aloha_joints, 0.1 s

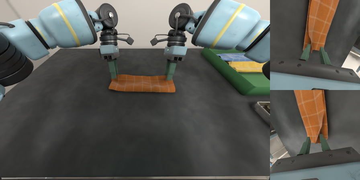R joints 140 24 -96 68 -59 106 -40, 565 -148 48, -40 8 -91, 91 -2 -40, 32. L joints 140 14 -96 59 -59 106 -42, 578 94 47, -40 -7 -91, -92 2 40, 31. Torso joints 217. Base. Head 0 49. Camera 250 0 312, 66 0 -75, 0 -100 0
[2.439, 0.243, -1.679, 1.029, -1.023, 1.854, -0.740, 0.28, 2.445, 0.411, -1.669, 1.190, -1.031, 1.858, -0.699, 0.29, 0.217, 0.000, 0.000, 0.000, 0.001, 0.849]

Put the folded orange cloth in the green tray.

[2.451, 0.260, -1.676, 1.071, -1.037, 1.829, -0.723, 0.37, 2.456, 0.426, -1.665, 1.224, -1.046, 1.835, -0.687, 0.36, 0.217, 0.000, 0.000, 0.000, 0.001, 0.847]
